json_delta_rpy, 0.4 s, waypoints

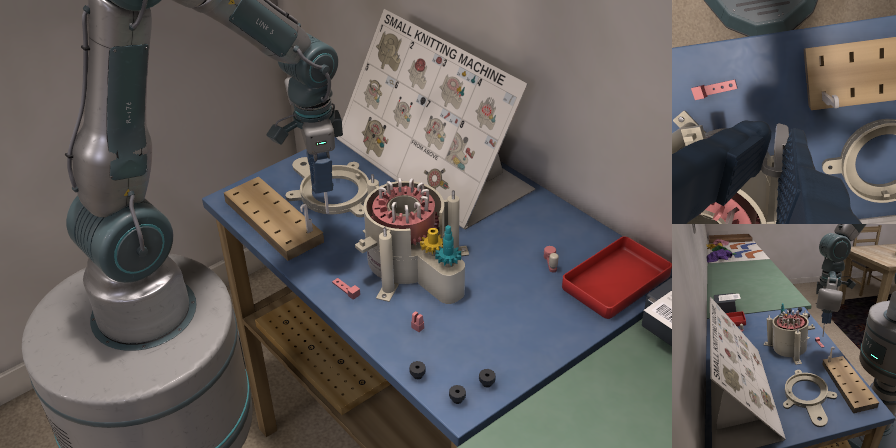R 413 16 177, 1 1 -100, 44 90 1, 12. Base. Camera -309 -1098 1160, 43 64 -63, 79 -61 -8

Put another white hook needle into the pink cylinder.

{"arm": {"position": {"x": 33.9, "y": -48.8, "z": 37.2}, "rotation": {"roll": -0.2, "pitch": 0.2, "yaw": 47.6}, "grip": 0.00}}
